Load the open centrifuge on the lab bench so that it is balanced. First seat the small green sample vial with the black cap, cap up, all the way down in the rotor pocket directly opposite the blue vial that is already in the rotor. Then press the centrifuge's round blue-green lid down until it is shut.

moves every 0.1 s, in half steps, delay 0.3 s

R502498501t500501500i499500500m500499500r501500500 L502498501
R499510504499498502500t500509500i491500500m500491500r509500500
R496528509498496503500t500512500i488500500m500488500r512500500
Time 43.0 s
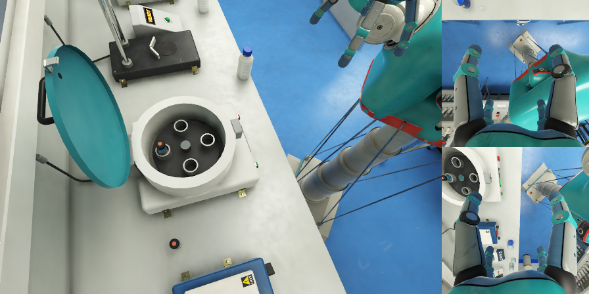C565 R559565334500600500587500451126t500427623i572500623m500572623r428500623e550531403 L621549288500600500413500549126t500573623i573500623m500427623r427500623e689514271

R490552515497496505500t500511499i489500499m500489499r511500499
R484576520495494507500t500508499i490500499m500490499r510500499
R480592522496490509500t500506500i489500500m500489500r511500500
R476600517495488511500t500505500i488500500m500488500r512500500
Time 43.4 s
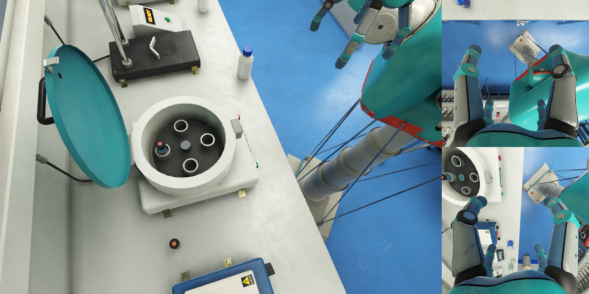C565 R558569335498600499588501452111t500438624i562500624m500562624r438500624e548533404 L621549288500600500413500549126t500573623i573500623m500427623r427500623e689514271

R472602510492490512500t500505500i488500500m500488500r512500500
R466602503492490512500t500506500i488500500m500488500r512500500e446626497
R458598493495490511500t500508500i488500500m500488500r512500500e467602502
R452594482495490511500t500509500i488500500m500488500r512500500
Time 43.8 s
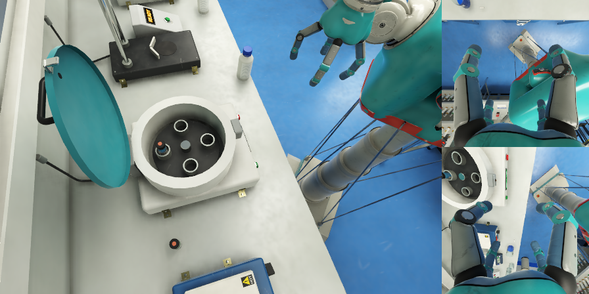C565 R553590338491599495591506459091t500446623i549500623m500549623r451500623e536550407 L621549288500600500413500549126t500573623i573500623m500427623r427500623e689514271

R447586468494490513500t500509500i490500500m500490500r510500500
R441578459494488513500t500511500i495500500m500495500r505500500e493528495
R434568447492488512500t500512500i496500500m500496500r504500500e490522483
R430556435492490512500t500503500i495500499m500495499r505500499e481538465
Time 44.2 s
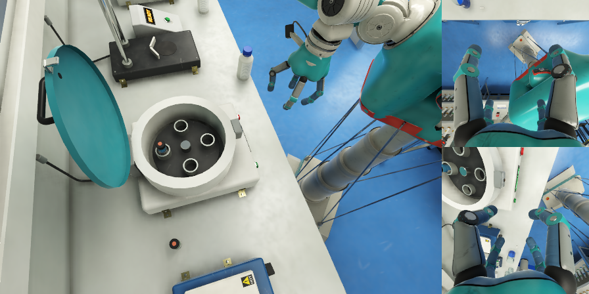C565 R543611335484598489593511465067t500455623i536500623m500536623r464500623e528573407 L621549288500600500413500549126t500573623i573500623m500427623r427500623e689514271

R431544428492490512500t500510497i481500494m500481494r519500494e476562450
R430536422492490512500t500502499i497500499m500497499r503500499
R428530421494490513500t500511498i490500497m500490497r510500497
R429522417493490514500t500500502i509500503m500509503r491500503
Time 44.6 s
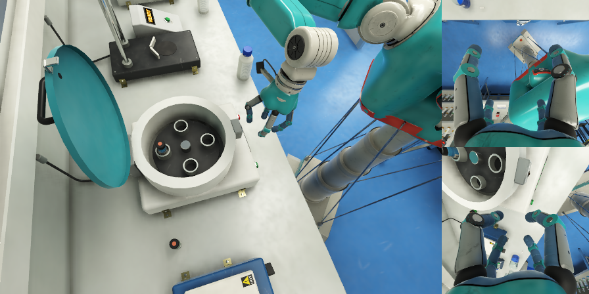C565 R529626323477596483594518472051t500465623i529500623m500529623r471500623e525580404 L621549288500600500413500549126t500573623i573500623m500427623r427500623e689514271

R430518415491490513500
R430516415492490512500
R427516416494490513500
R427516416494490513500i502500500m500502500r498500500
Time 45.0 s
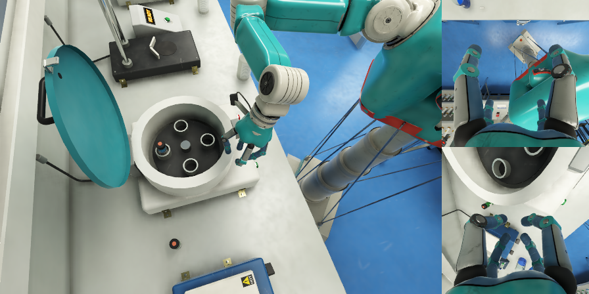C565 R514633305471593477595525479039t500472622i524500622m500524622r476500622e521594390 L621549288500600500413500549126t500573623i573500623m500427623r427500623e689514271

R429516417491490513500
R429516417491490513500
R430516422493492510500
R434516430494494508500
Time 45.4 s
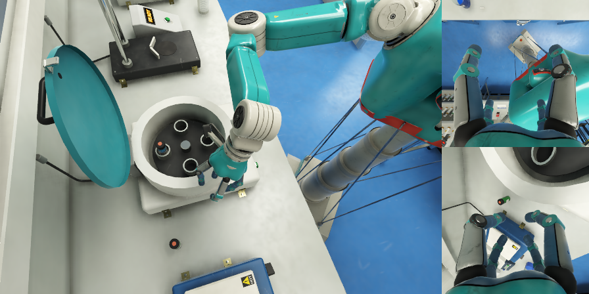C565 R499637286465589470594531485047t500470623i530500623m500530623r470500623e521602376 L621549288500600500413500549126t500573623i573500623m500427623r427500623e689514271

R445512445495496507500
R458508462
R475502480
R490498493
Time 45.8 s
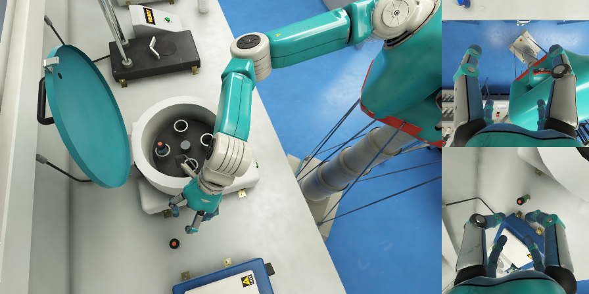C565 R485642270462585465592537490047t500470624i530500623m500530623r470500623e523605360 L621549288500600500413500549126t500573623i573500623m500427623r427500623e689514271

hold
hold
hold
hold
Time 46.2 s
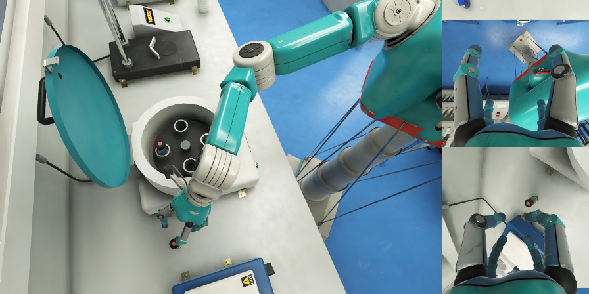C565 R480643266461585464592538490047t500470624i530500623m500530623r470500623e525605353 L621549288500600500413500549126t500573623i573500623m500427623r427500623e689514271

R501496503
R501492503
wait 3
R502498501 L501498503
R502508501e499508502 L501508503e491522484
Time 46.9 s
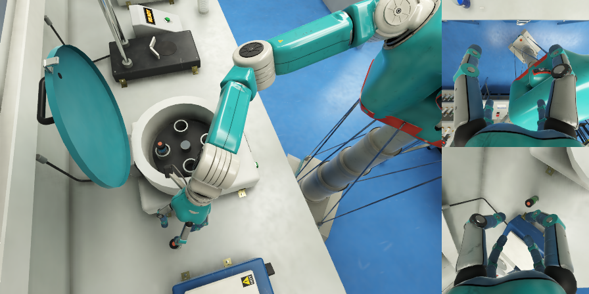C565 R480642266461585464592538489047t500470624i530500623m500530623r470500623e524605354 L621549288500600500413500549126t500573623i573500623m500427623r427500623e689514271

R502524501e499522502 L501524503e485550473
R501540503e499536502 L501540498e483568469
R500550500e499542502 L501550498e483572471
R502550501e500544500 L502550501e485570475
R501542503e500542500 L502544504e487562484
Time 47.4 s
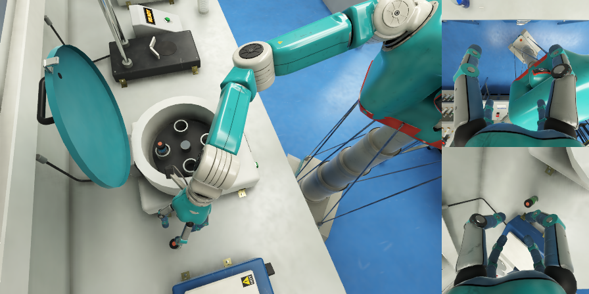C565 R480645266461585464592538489047t500470624i530500623m500530623r470500623e524607354 L621552288500600500413500549126t500573623i573500623m500427623r427500623e687519268

R501536503e499540502 L501538503e488556489
R501534503e497538501 L501536503e487558491
R502528501e497536501 L501528503e486556493
Re498522499 L502514501e486540495
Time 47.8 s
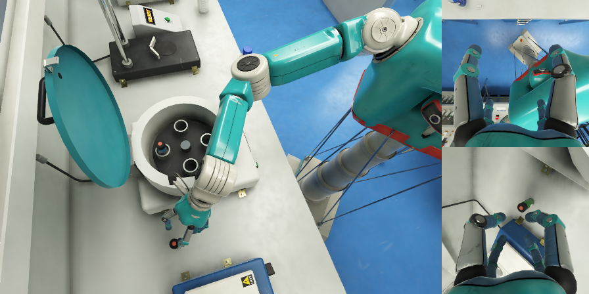C565 R480656266461585464592538489047t500470624i530500623m500530623r470500623e524617354 L621563288500600500413500549126t500573623i573500623m500427623r427500623e684534263

R502498501 Le492516497
hold
hold
hold
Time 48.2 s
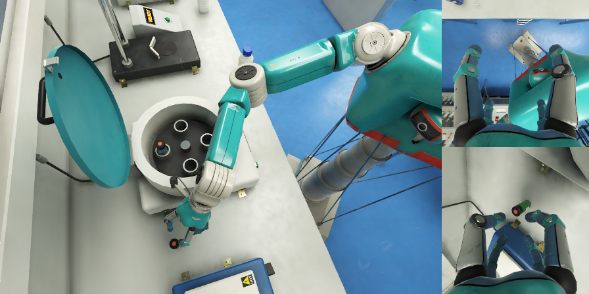C565 R480663266461585464592538489047t500470624i530500623m500530623r470500623e524624354 L620569288500600500413500549126t500573623i573500623m500427623r427500623e681545261

R493514495
R486526488
R481536482
R478542480
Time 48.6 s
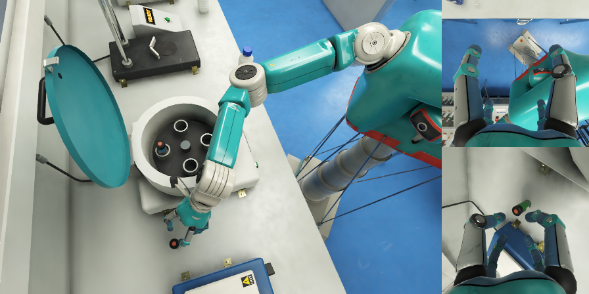C565 R480662266461585464592538489047t500470624i530500623m500530623r470500623e524623354 L621569288500600500413500549126t500573623i573500623m500427623r427500623e681545261

R478544480
R481540482
R488538489
R495538497
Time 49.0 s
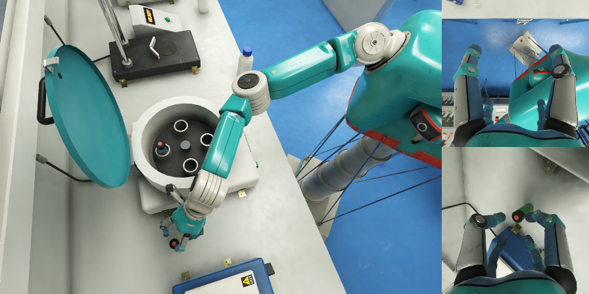C565 R476670262461585464592537490047t500470624i530500623m500530623r470500623e526626348 L621569288500600500413500549126t500573623i573500623m500427623r427500623e681545261

R497534501
R499526502
R502512501
hold
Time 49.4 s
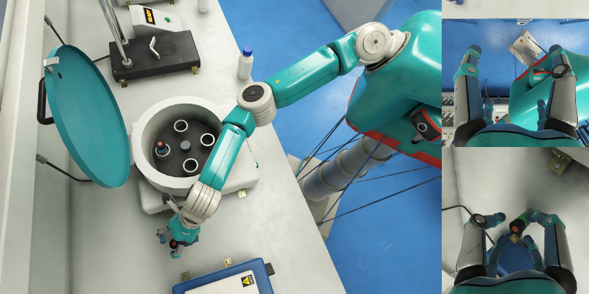C565 R473679259461585464592537490048t500470624i530500623m500530623r470500623e530629342 L621569288500600500413500549126t500573623i573500623m500427623r427500623e681545261

hold
Rt500505500i496500500m500496500r504500500
Rt500506500i495500500m500495500r505500500
Rt500506500i495500500m500495500r505500500
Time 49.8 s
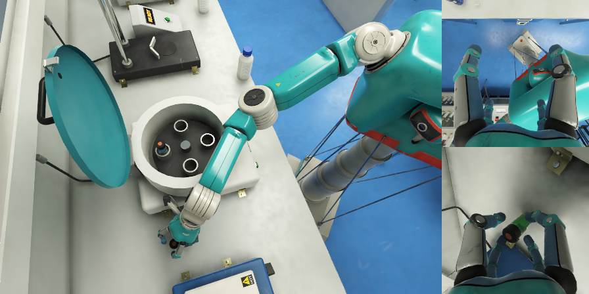C565 R473683259461585464592538490047t500470624i530500623m500530623r470500623e531630341 L621569288500600500413500549126t500573623i573500623m500427623r427500623e681545261

Rt500506500i495500500m500495500r505500500
Rt500506500i495500500m500495500r505500500
Rt500506500i495500500m500495500r505500500
Rt500506500i495500500m500495500r505500500
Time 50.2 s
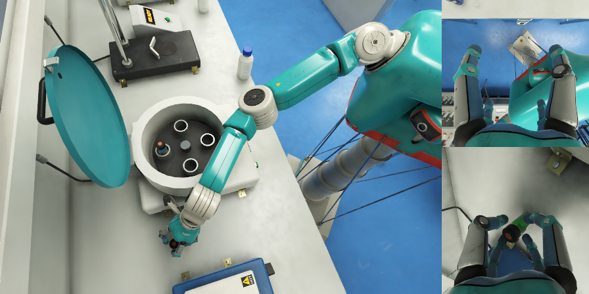C565 R473683259461585464592538490037t500476624i526500623m500526623r474500623e531630341 L621569288500600500413500549126t500573623i573500623m500427623r427500623e681545261

Rt500501500i495500500m500499500r501500500
Rt500500499i495500500
Ri495500500
Rt500506498i495500498m500493498r507500498
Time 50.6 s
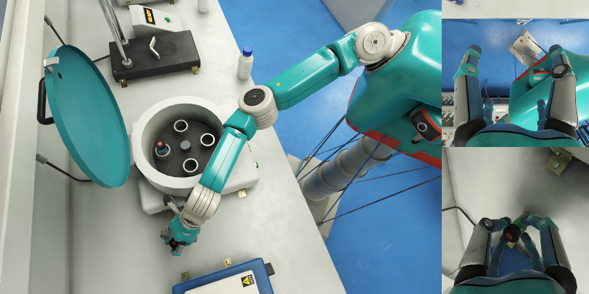C565 R473683259461585464592538490028t500481624i521500623m500522624r478500624e531630341 L621569288500600500413500549126t500573623i573500623m500427623r427500623e681545261

R502498501t500513495i488500493m500485493r516500493
Rt500515493i483500490m500481491r521500490
Ri484500491
Rt500513494i485500492r519500491
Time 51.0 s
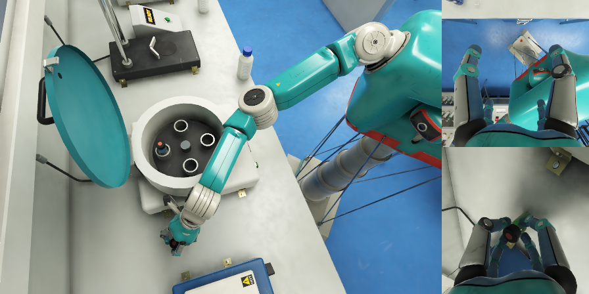C565 R473683259461585464592538490027t500482623i518500623m500522623r478500624e531630341 L621569288500600500413500549126t500573623i573500623m500427623r427500623e681545261

hold
Ri484500492m500481492r520500491
R502494501t500514493i483500491m499481491r521500490
R500478500
R499456502m499480490
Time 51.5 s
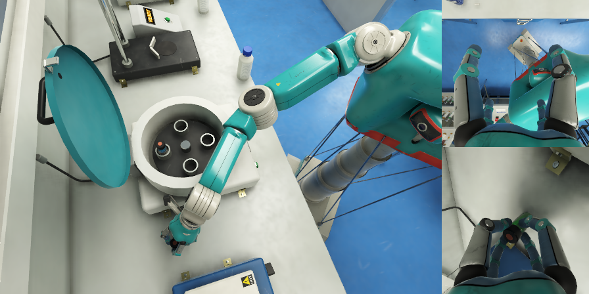C565 R473683259461585464592538490024t500483623i517500622m500521623r479500623e531630341 L621569288500600500413500549126t500573623i573500623m500427623r427500623e681545261

R501430503i482500490r522500489
R503412507t500515492m499479489
R504404512500494500500i481500489m499479489
R503406517500486500500m499478488r523500488
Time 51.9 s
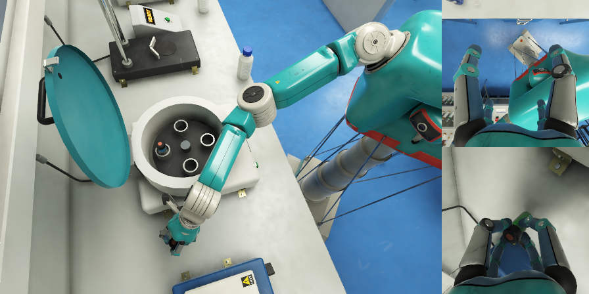C565 R473678259461585464592538490024t500483623i517500622m500520623r479500623e530628342 L620569288500600500413500549126t500573623i573500623m500427623r427500623e681545261

R505416521501476498500t500516492i480500489m499478488
R506426523503468499500
R507432529502464501500i480500488m499477488r524500487
R508436535500464500500i479500488m499477488r525500487
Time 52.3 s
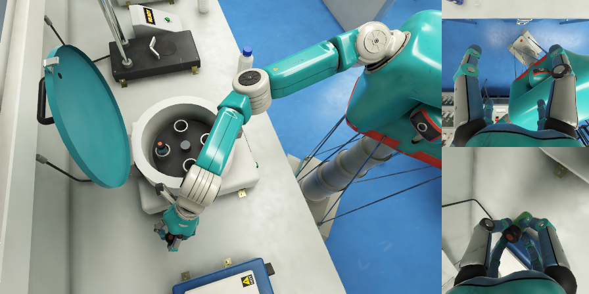C565 R474658262464585461593538496024t500483623i517500622m500520623r479500623e525621347 L621569288500600500413500549126t500573623i573500623m500427623r427500623e681545261

R509444543501464498500t500517491m499476487r525500486
R510448546503464499500m499476487
R514452551502464501500
R516456555502462501500m499476487
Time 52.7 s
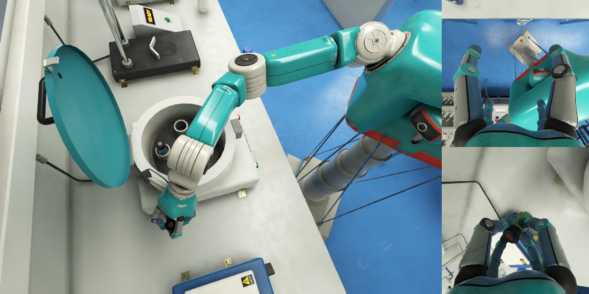C565 R475645268476585454590537521024t500483623i516500622m500520623r479500623e522615355 L621569288500600500413500549126t500573623i573500623m500427623r427500623e681545261

R515466559502462501500m499476487
R516474562501464498500m499476487
R518480566501464498500m499476487
R518484566503464499500m499476487
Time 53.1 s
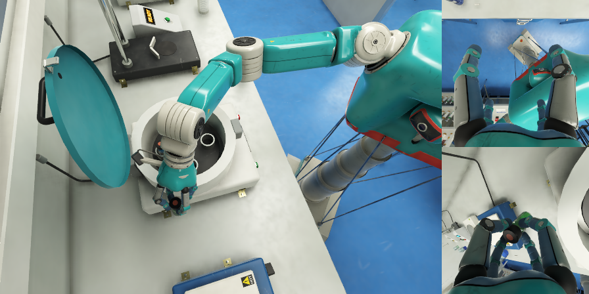C565 R479635279489586451581537546023t500483623i516500622m500520623r479500623e520610365 L621569288500600500413500549126t500573623i573500623m500427623r427500623e681545261

R518490566502464501500m498476487
R518494566502464501500m498476487
R518496566503464499500m498476487
R518496566503462499500m498476487
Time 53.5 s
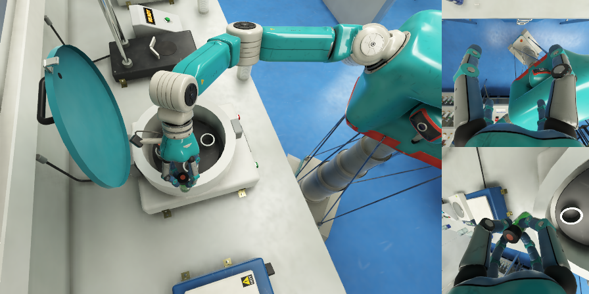C565 R482632293503587450566536566023t500483623i516500622m500520623r479500623e519608376 L621569288500600500413500549126t500573623i573500623m500427623r427500623e681545261

R520496567501462498500m498476486
R518498569501464498500m498476486e507496536
R518498566503466499500m498476487
R517498563503466499500m498476487
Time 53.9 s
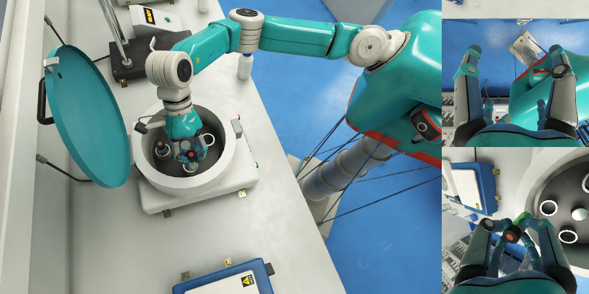C565 R486632307516587454545535582023t500483623i516500622m500520623r479500623e520606386 L621569288500600500413500549126t500573623i573500623m500427623r427500623e681545261

R515496559502466501500m498476487
R516500557502468501500m498476487
R516508557503474499500m498476487
R516520555501480498500m498476487
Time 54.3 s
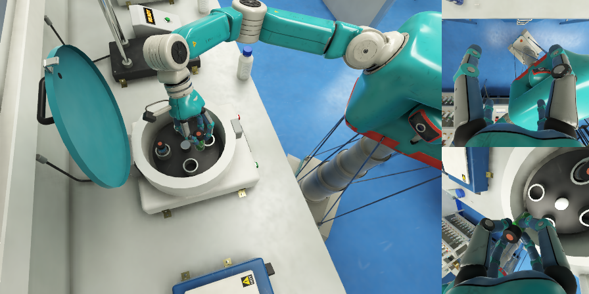C565 R490632321528588461522534591023t500483623i516500622m500520623r479500623e522604394 L620569288500600500413500549126t500573623i573500623m500427623r427500623e681546262

R513538541500490500500m498476487
R510552528m498476487e512510532
R504552515m498476487r525501486e506520519
R501542506m498476487r525501486
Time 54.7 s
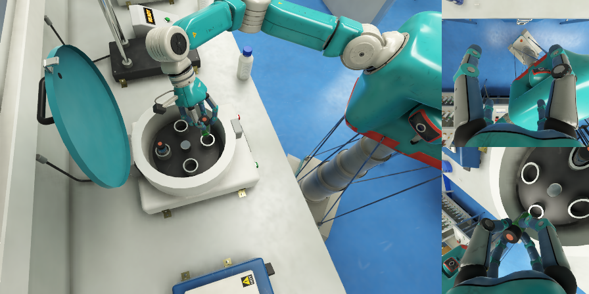C565 R493635332534588467506533594023t500483623i516500622m500520623r479500623e524601401 L621569288500600500413500549126t500573623i573500623m500427623r427500623e681546262

R502522501m498476487r525501486
R500504500i478501487m498476487r525501486
Rm498476487r525501486
R502496501m498476487r525501486
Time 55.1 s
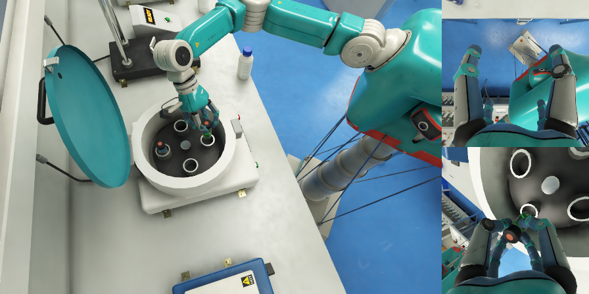C565 R494646335534588467506533594023t500483623i516500622m500520623r479500623e526604406 L620569288500600500413500549126t500573623i573500623m500427623r427500623e681545261

R502498501i479501487m497476487r525501486
R504504498502500501500i479501487m497476487r525501486
R507512497503498502500i479501487m497476487r525501486
R506518499502500504500i479501487m497476487r525501486
R503520499501500503500i479501487m497476487r525501486
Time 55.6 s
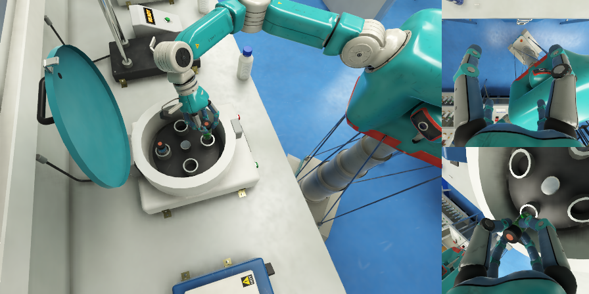C565 R494646335534588467506533594023t500483623i516500622m500520623r479500623e526604406 L621569288500600500413500549126t500573623i573500623m500427623r427500623e681545261

R502522501t499516491i479501487m497476487r525501486
R500524500t499516491i479501487m497476487r525501486
R500526500t499516491i479501487m497476487r525501486
R502522501i479501488m497476487r525501486
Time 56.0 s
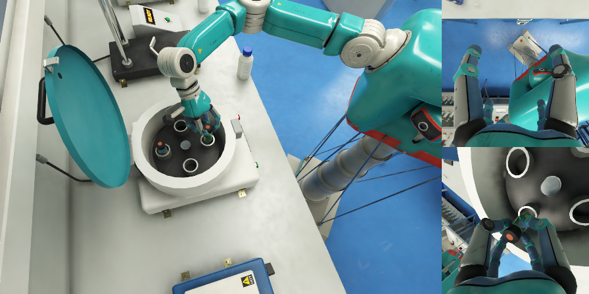C565 R495650334532589468505532595023t500483623i516500622m500520623r479500623e526605406 L621569288500600500413500549126t500573623i573500623m500427623r427500623e681545261

R502520501t499516492i479501488m497476487r525501486
R502514501t499516492i479501488m497476487r525501486
R502506501t499516492m497476487r525501486
R501500503t499516491i479501487m497476487r525501486
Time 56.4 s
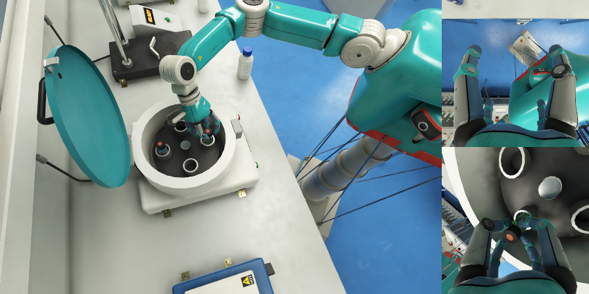C565 R495656334532589468505532595023t500483623i516500622m500520623r479500623e526608406 L620569288500600500413500549126t500573623i573500623m500427623r427500623e681545261

Rt499516491i479501487m497476487r525501486
Rt499516491i479501487m497476486r525501486
R500500500t499512494i483501491m498481491r520501490
Rt500504498i494500497m499493497r507500497
Rt500499500i501500500m500501500r499500500
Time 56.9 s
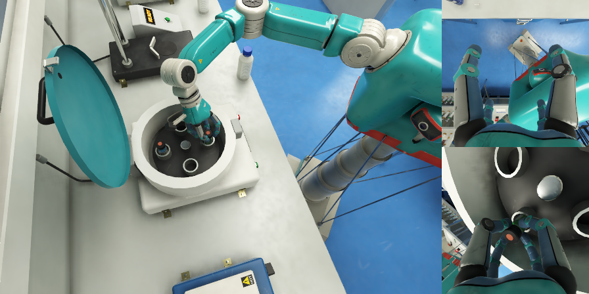C565 R495658334532589468505532595023t500483623i516500622m500520623r479500623e526609406 L621569288500600500413500549126t500573623i573500623m500427623r427500623e681545261

Rt500498500i502500500m500502500r498500500
Rt500497500i503500500m500503500r497500500
Rt500496500i504500500m500504500r497500500
R502498501t500491500i509500500m500509500r492500500
Rm500506500r495500500
Ri507500501m500503500r498500500
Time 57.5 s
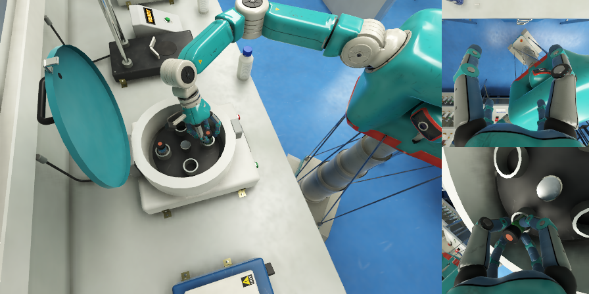C565 R495658334532589469505532595029t500480623i519500622m500523623r476500623e526609406 L621569288500600500413500549126t500573623i573500623m500427623r427500623e681545261

hold
hold
hold
R500474500
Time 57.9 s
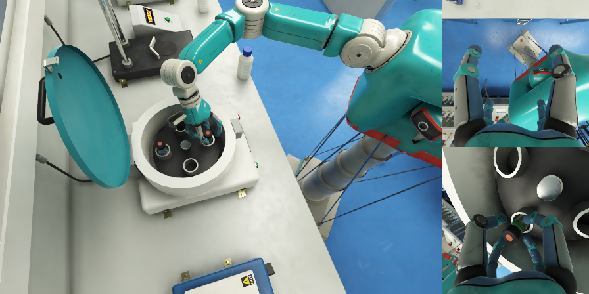C565 R495658334532589468505532595044t500472623i527500623m500529623r471500623e526609406 L621569288500600500413500549126t500573623i573500623m500427623r427500623e681545261

R500448500t500496500i504500500m500504500r496500500
R500424500502498504500t500487500i513500500m500512500r487500500
R502414501503494507500t500480500i520500500m500520500r480500500
R498414499503488517500t500475500i525500500m500525500r475500500
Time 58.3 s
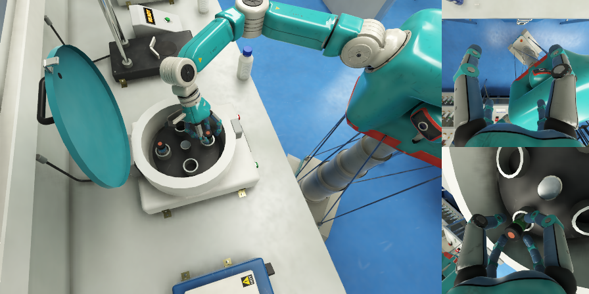C565 R495655334532589468504532595044t500471623i529500623m500529623r472500623e526608406 L620569288500600500413500549126t500573623i573500623m500427623r427500623e681545261

R493420495507482525500t500474500i527500500m500527500r472500500
R483426493508478527500i522500500m500522500r478500500
R472430491507478529500t500489499i514500499r486500499
R466436489507478529500t500493499i506500499m500506499
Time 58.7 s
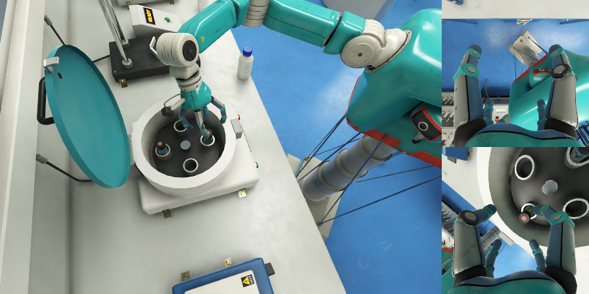C565 R494638334526593472496530595090t500447624i551500624m500551624r449500624e526599405 L621569288500600500413500549126t500573623i573500623m500427623r427500623e681545261

R462438488508478530500
R460440487508478530500t500499500
R459440486507478529500
R457440488507478529500e494480462
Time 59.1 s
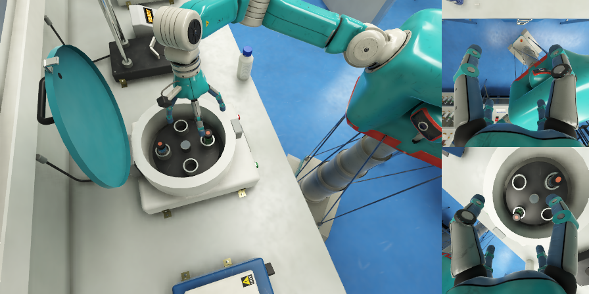C565 R488623332509598481474521594124t500431623i568500624m500568623r432500623e524595399 L621569288500600500413500549126t500573623i573500623m500427623r427500623e681545261

R457440488508478530500e496470463
R459438489508478530500e498474467
R460440487507478529500
R457442488507478529500
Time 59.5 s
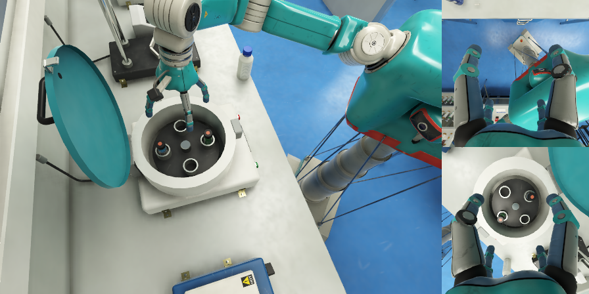C565 R478611329491599486456508589124t500431623i569500623m500569623r431500623e522592390 L620569288500600500413500549126t500573623i573500623m500427623r427500623e681545261

R457440488507478532500
R459440489507480532500
R459440489508480530500
R457440488508478530500
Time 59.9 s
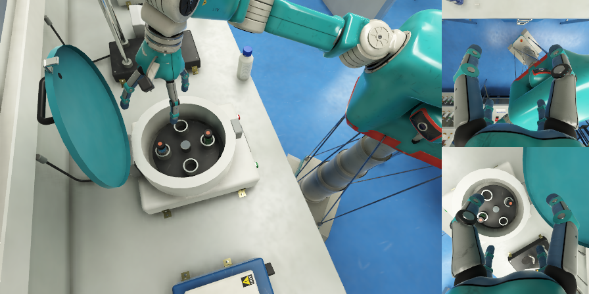C565 R469599327472595489442492581124t500431623i569500623m500569623r431500623e521588382 L621569288500600500413500549126t500573623i573500623m500427623r427500623e681545261

R457440488507478529500
R459440489506478531500
R458442491507478532500
R454450490508478530500
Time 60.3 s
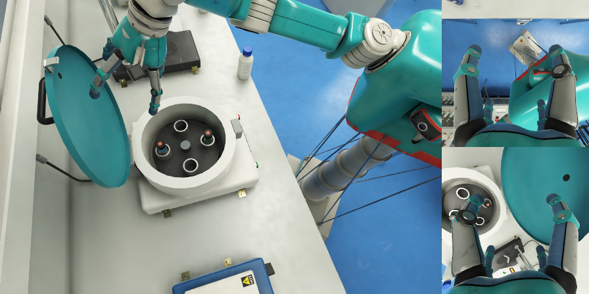C565 R459586324453587488433474570124t500431623i569500623m500569623r431500623e521583375 L621569288500600500413500549126t500573623i573500623m500427623r427500623e681545261

R449464487506480526500
R443492485503488517500
R443520485502496508500
R450536488
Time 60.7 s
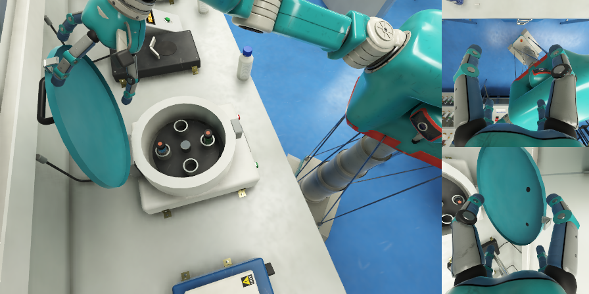C565 R449575321438577483430456557124t500431623i569500623m500569623r431500623e522579371 L621569288500600500413500549126t500573623i573500623m500427623r427500623e681545261

R460540492
R470538494
R476530496
R487514498
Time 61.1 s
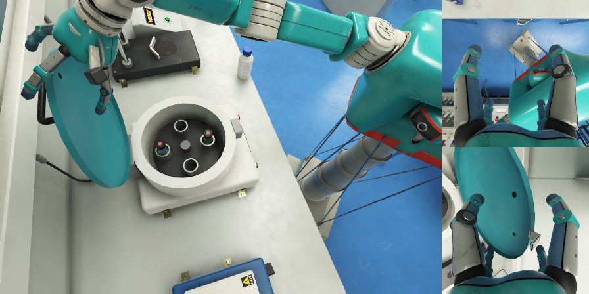C565 R437580317434573482431451554124t500431623i569500623m500569623r431500623e523579363 L620569288500600500413500549126t500573623i573500623m500427623r427500623e681545261

hold
hold
hold
R501498503
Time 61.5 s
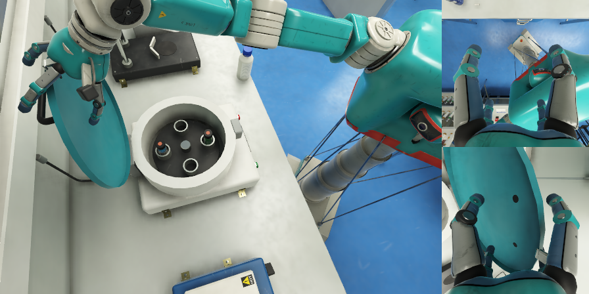C565 R433586316434573482431451554124t500431623i569500623m500569623r431500623e523580359 L620569288500600500413500549126t500573623i573500623m500427623r427500623e681545261

hold
hold
R502498501
hold
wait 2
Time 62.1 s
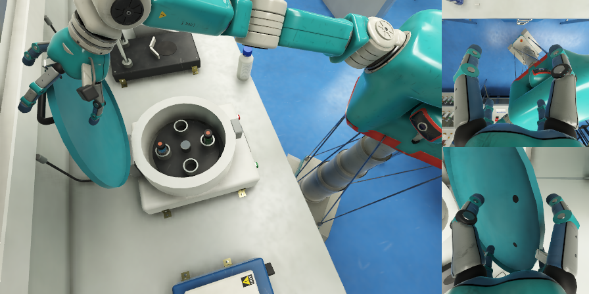C565 R433586316434573482431451554124t500431623i569500623m500569623r431500623e523580359 L621569288500600500413500549126t500573623i573500623m500427623r427500623e681545261

R520494506499500497500
R540490513501500496500
R559488521500500493500
R572490523501500491500 L502496504
R585494525502500489500
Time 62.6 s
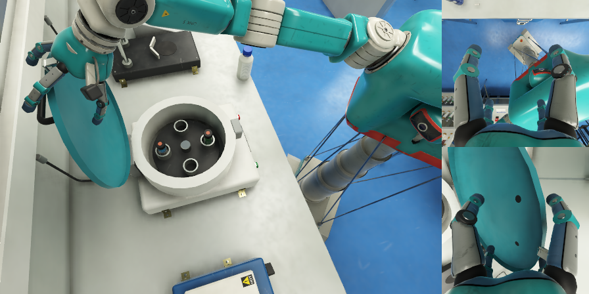C565 R436585317435574482431452554124t500431623i569500623m500569623r431500623e523581361 L620569288500600500413500549126t500573623i573500623m500427623r427500623e681545261

R594500529502500489500
R601508530502500489500i498500500m500498501
R603516530504500488500
R602524529505498486500m500497501
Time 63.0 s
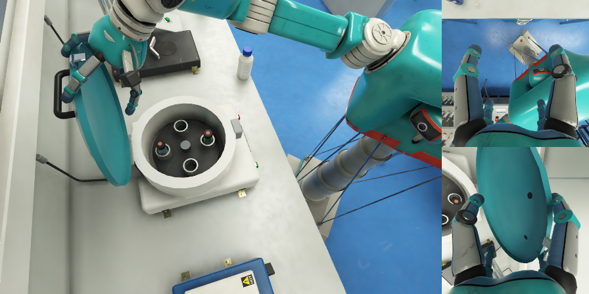C565 R451584321439578483428456553126t500431623i570500623m500570622r431500623e521583375 L620569288500600500413500549126t500573623i573500623m500427623r427500623e681545261

R600530528503498485500i497500501
R597540525502500487500i496500502
R592548525502500487500m500496502
R586554523503498485500i495500502m500495502
